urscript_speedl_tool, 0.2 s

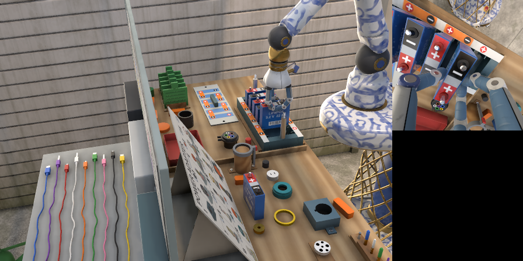R 238 716 1235, 0 100 2, 15 2 -99, 18, tips 0 -28 146, 8 10 141, -3 10 142. Base. Camera 838, -3 54 84, 100 5 0

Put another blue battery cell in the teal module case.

speedl(in_tool([-0.001, 0.001, 0.019, 0.00, 0.00, 0.00]), a=5)
rq_move(249)
set_thumb([0.000, 0.000, 0.000])
set_index([0.000, 0.000, 0.000])
set_middle([-0.003, -0.008, -0.005])
set_base([0.000, 0.000, 0.00])
